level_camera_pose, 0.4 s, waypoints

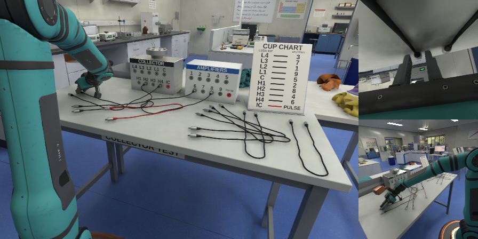R -485 346 1038, -68 59 44, -54 0 -84, 27. Camera 364, 1 43 90, 100 -3 0
R379587509432559544446500416027

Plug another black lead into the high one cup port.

R379587509432559544445500416000
